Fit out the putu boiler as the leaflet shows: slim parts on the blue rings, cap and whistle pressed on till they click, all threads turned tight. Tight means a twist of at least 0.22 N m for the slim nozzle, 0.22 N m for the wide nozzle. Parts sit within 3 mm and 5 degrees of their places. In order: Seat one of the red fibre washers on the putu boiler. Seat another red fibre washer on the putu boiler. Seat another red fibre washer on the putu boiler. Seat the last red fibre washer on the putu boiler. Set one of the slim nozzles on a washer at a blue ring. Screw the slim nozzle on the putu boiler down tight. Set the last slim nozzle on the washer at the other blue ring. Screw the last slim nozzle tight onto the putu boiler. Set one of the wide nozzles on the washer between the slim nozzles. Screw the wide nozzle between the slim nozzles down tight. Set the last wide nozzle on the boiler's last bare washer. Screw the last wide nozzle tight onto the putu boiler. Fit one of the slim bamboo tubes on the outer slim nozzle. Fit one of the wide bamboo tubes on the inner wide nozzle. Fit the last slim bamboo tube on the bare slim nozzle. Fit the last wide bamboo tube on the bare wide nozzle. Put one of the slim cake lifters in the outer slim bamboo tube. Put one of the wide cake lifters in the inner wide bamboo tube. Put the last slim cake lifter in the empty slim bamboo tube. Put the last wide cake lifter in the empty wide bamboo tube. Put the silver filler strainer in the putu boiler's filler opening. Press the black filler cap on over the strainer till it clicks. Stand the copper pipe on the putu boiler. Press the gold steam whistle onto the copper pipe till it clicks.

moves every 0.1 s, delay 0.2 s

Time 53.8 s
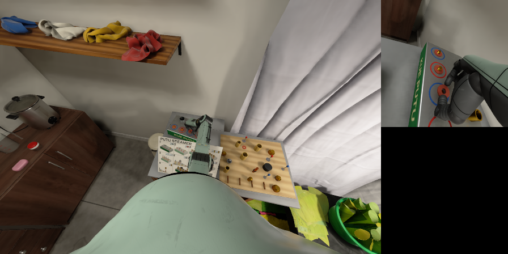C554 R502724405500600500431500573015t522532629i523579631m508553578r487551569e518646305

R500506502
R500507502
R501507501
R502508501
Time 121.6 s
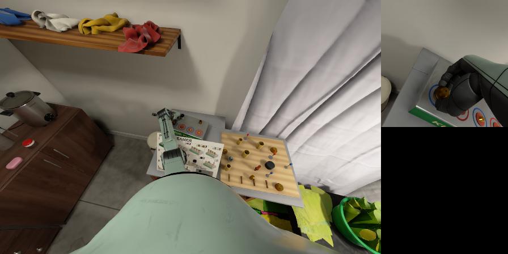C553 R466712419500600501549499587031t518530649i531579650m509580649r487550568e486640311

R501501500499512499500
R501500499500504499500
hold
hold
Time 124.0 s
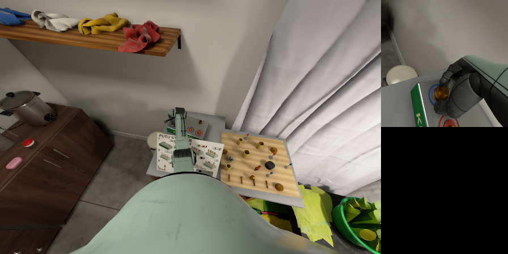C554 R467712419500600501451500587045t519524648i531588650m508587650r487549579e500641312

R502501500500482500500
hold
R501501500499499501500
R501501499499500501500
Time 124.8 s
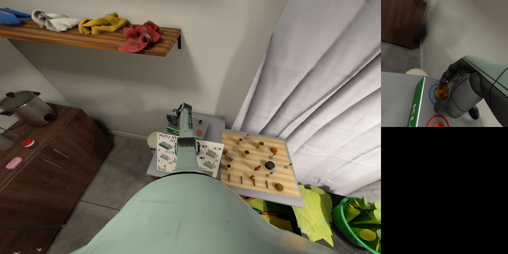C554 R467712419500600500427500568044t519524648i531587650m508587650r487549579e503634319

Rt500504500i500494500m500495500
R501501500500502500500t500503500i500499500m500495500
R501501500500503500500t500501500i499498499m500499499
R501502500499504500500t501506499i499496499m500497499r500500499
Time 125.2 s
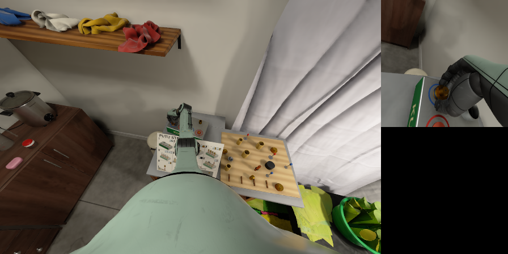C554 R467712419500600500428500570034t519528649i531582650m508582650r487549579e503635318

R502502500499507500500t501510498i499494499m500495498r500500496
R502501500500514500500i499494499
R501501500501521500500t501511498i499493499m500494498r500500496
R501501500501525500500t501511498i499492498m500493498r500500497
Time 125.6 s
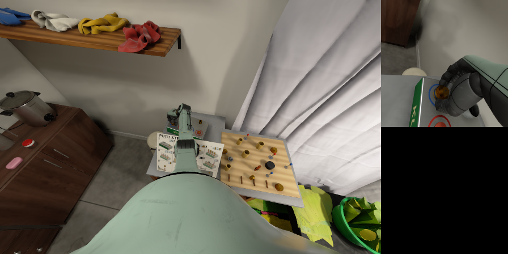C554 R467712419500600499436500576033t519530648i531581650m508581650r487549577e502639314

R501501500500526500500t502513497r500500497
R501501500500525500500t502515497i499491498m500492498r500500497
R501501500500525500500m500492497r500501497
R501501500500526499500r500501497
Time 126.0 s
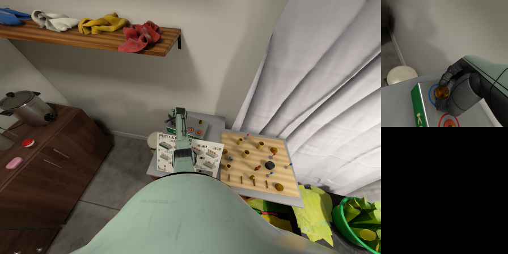C554 R467712419499600500469500595032t519530648i531580650m508581650r487549573e498645307

R501501500500526499500i498492498r500501497
R500501500500525500500
R500501500500526500500r500501498
R500501500500527499500
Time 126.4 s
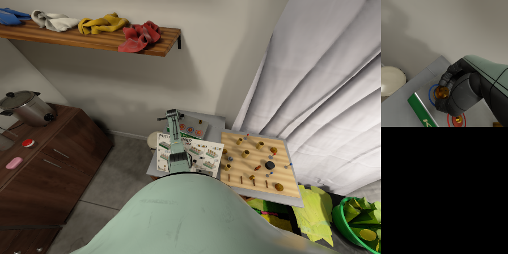C553 R467712419499600500508500600031t519530649i531580650m508580650r487550569e493645305

R500501501500527499500
R500501501499525500500t503515496r500501499
R501501500499523500500
R501501500500522499500
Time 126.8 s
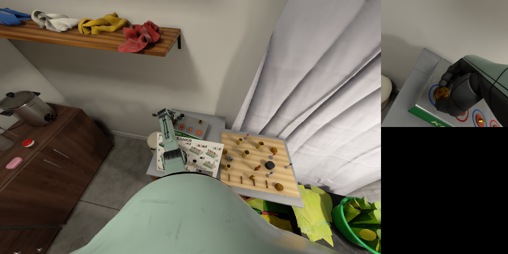C553 R466712419499600501547500588031t518529649i531580650m508580650r487551568e486640310

R501501500500516499500
hold
R501500500499501500500
hold
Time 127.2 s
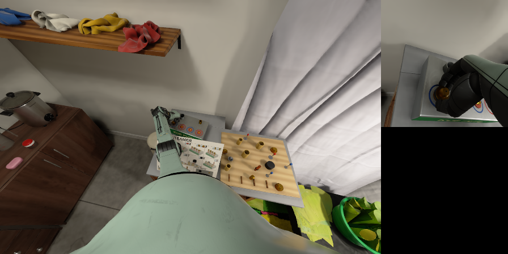C553 R467712419500600501569499572031t518529648i531579650m508580649r487551567e482634316

Rt504515497i499495498m500494498
Rt502507499i500498499m500498499
R501500500500499500500t500499500i500501500m500501500
R501500500500498501500
R501501500499497501500t500499500i500501500
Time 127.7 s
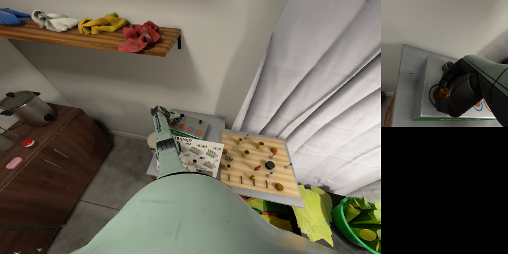C553 R467712419500600501569499572032t518529648i531580650m508580650r487551567e482633316

R501501499499494500500i500501500m500501500
R501501499500490500500t500499500i500502500m500502500
R502501498500483500500t501495500i500506500m500507500r500499502
R502500499500475500500i500507500m500506500r500498506
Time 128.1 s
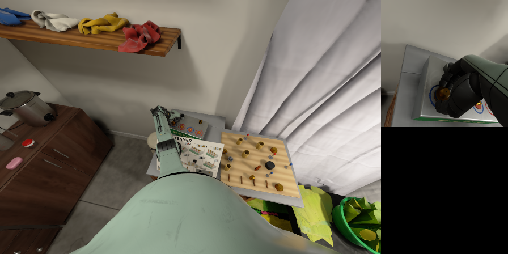C554 R466712419500600500564500577036t518527648i531581650m508582650r487551567e483636313

R502501499500472501500t501496500i500505500r500497508
R502501499500473501500t501500500r500498508
R502501500500474501500t501502500r500499506
R502502500500474501500r500500504
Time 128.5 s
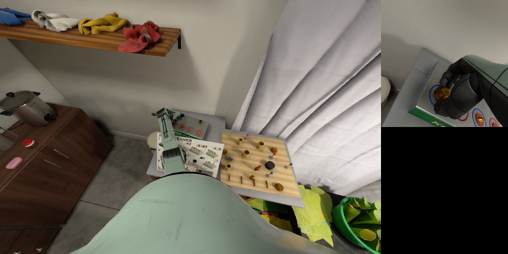C553 R466712419500600500536500593046t518522648i531587650m508588650r487549572e489643308

R502501500500474501500r500500503
R502501499500474500500
R502501500500475501500
R502501500500475501500
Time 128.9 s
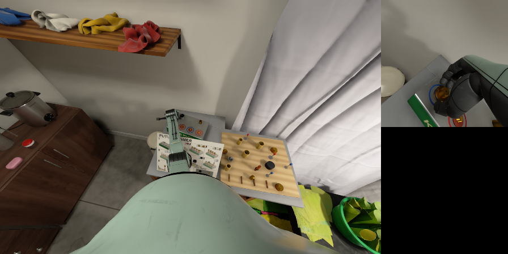C554 R466712419500600500491500600045t519524648i531588650m508588650r487548579e496645306

R502501500499475501500
R502501500499474501500
R502501500500474501500
R501501500500474501500
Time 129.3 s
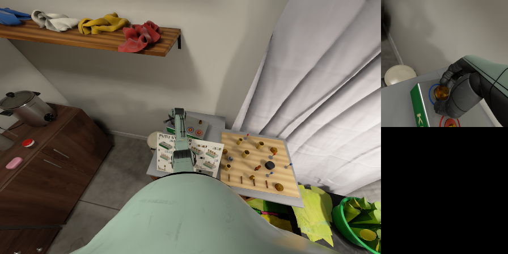C554 R467712419500600500454500589045t519524648i531588650m508588650r487548580e500642311

R502501500499479501500
R501501501499489501500
hold
hold
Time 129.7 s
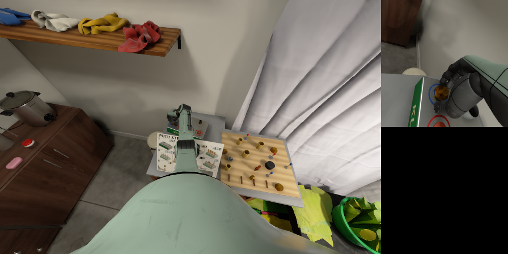C554 R467712419500600500427499568045t519524648i531588650m508588650r487548580e503634319

hold
hold
R502501500500501500500t500501500i500499500m500499500
Rt500504500i500496500m500495500
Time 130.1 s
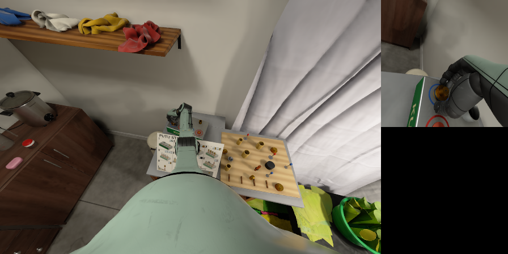C553 R467712419499600500426499568045t519524648i531588650m508588650r487548580e503634319

R501502500500502500500
Rt500504500i500496500m500495500
R501502500499502500500t500503500i500495500m500495500
R501502500499503500500t500503500i500501500m500495500
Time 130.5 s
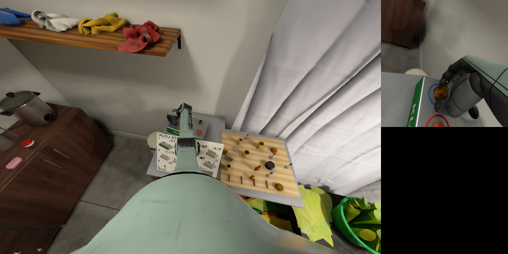C554 R467712419499600500428499569038t519527648i531584650m508584650r487548580e503635318

R501502500500505500500t500503500i500501500m500501500
R502502500500509500500i500498499m500499499
R501501500500516500500t501508498i499494499m500496498r500501497
R500501500500522500500t501509498i499493499m500493498r500500496
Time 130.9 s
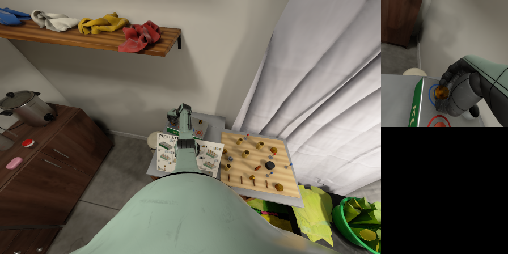C554 R467712419500600500433500574035t519529649i531584650m508583650r487548580e502637316

R500501500500525500500t501507499m500495499
R501501500501526500500t503508498r500500497
R500501500501525499500t503510498i499495499m500496499r500500497
R500501500500525499500t503513497i499494499m500495498r500500497
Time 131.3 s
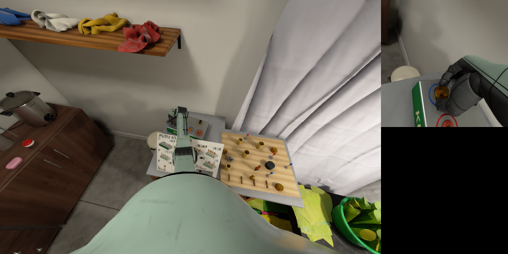C554 R467712419499600500462500592032t518530648i531582650m508580649r487548576e499644308

R500501501500525500500r500500497
R500501501500525500500t503514497i499492498m499493498r500501497
R500501501500526500500r500501497
R500501501500527499500
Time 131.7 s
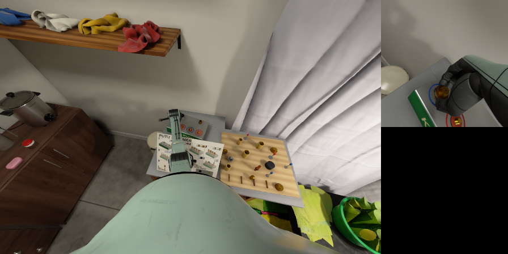C553 R467712419499600500499500600031t518531648i530581650m508580649r487549572e494646305

R500501501500527499500m500495499r500501497
R500501501500527499500
R500501501500525499500
R500501501500523500500t504515497r500502499
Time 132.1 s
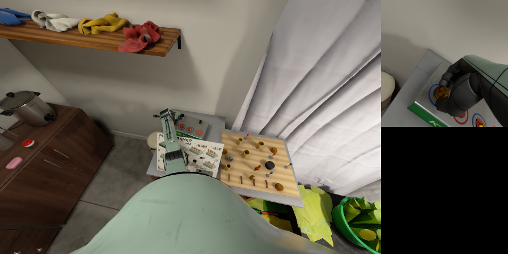C553 R467713419499600500540500592030t518530648i530581649m507578649r487550569e487642309

R500501501500522500500
R500500501499514500500
hold
hold
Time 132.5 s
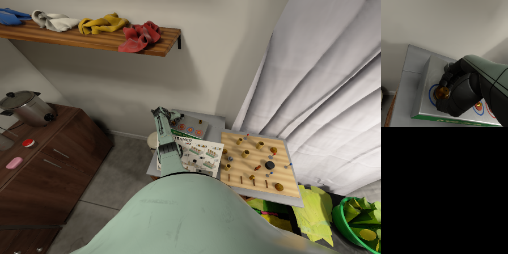C553 R466712419500600501568500573030t517530648i530580649m508579650r487552567e482634316

Rt505512497i500495499m500496498
R501501501500499500500t502505499i500498499m500498499
R501501501500498500500t500499500i500501500m500501500
R500500501500496500500
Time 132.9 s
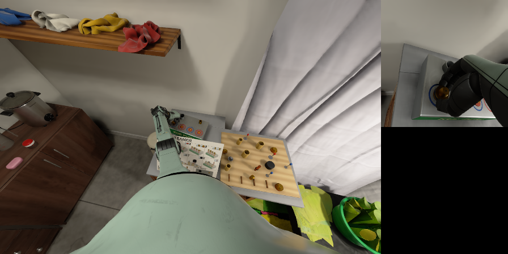C553 R467713419500600500569500573031t517530648i531580649m507579649r487552567e482633316

R500500501500492500500i500501500
R501501500500488500500t501500500i500501500m500501500
R501501499500481500500t500498500i500503500m500503500
R501501499500474501500t501495500i500505500m500508500r500499503
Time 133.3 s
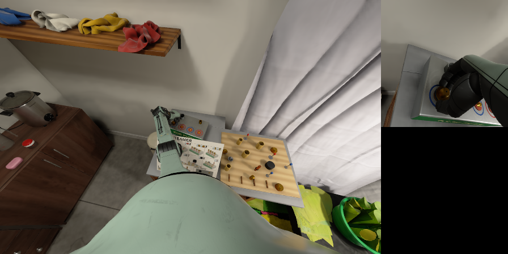C554 R466712419500600500560500580035t517527648i531582649m507581650r487552567e484637313

R502501499500472501500t501495500m501508500r500498506
R503501500500473501500t502498500i500503500m501505500r500499506
R503501500500474501500r500499507
R502501500500474501500m500499500r500499506
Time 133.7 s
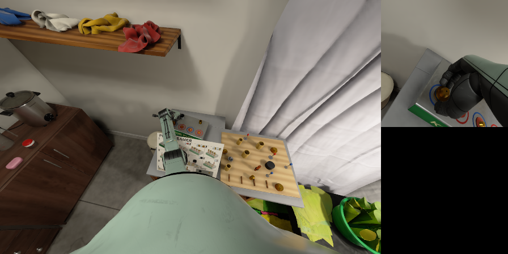C553 R466712419500600500528500596045t518523648i531586649m508588650r487550571e489643307

R502501500500475501500r500498505
R502501499500475500500r500499503
R502501499500474501500r500499502
R502501500500475501500
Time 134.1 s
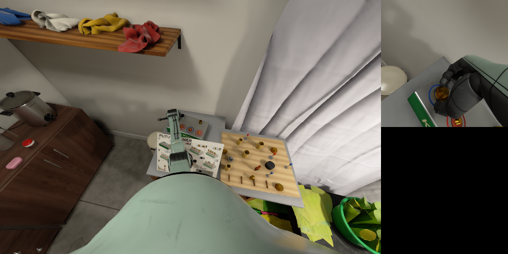C554 R466712419501600500484500599045t519524648i531587649m508588650r487549579e496645306

R502502500499475501500
R502501501499474501500
R502501501500474501500
R502501500500474501500
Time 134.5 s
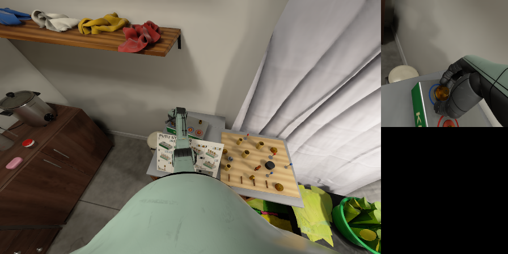C553 R467712419500600500451500587045t519524648i531587649m508588650r487548580e499643310

R502501500499482500500
R501500500499493500500
hold
hold
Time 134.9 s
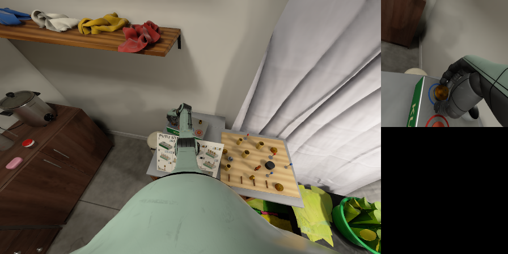C554 R467712419500600500427500568045t519524648i531587649m508588650r487548580e502634319

Ri500501500
R502502501500501501500t500504500i500498500m500496500
R502502501500502501500t500505500i500497500m500495500
R501502500499502500500m500495500
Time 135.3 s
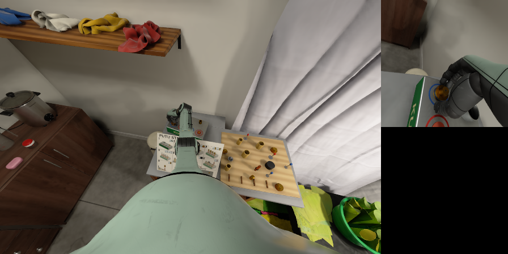C554 R467712419500600500427499568044t519524648i531587649m508587650r487548580e503634319

R501502500499502500500t500504500i500497500m500495500
R501501500500503500500t500503500i500497500m500495500
R501502500500505500500t500503500m500495500
R501502500500509500500t500499500i500497500m500499500
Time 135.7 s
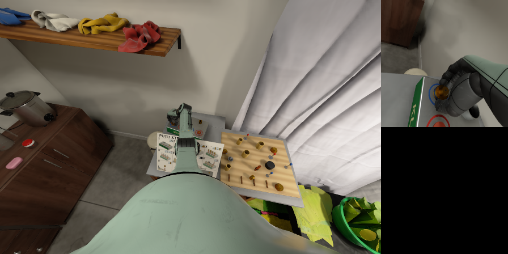C554 R467712419499600500430500571034t519529648i531583649m508581650r487548580e503635318

R501501500500516500500t501504499i500499500m500498499r500500499
R501501500500522500500t502510498i499497500m500495498r500500497
R500501500500525500500t502516497i499495499m500493497r500500496
R500501500501525500500
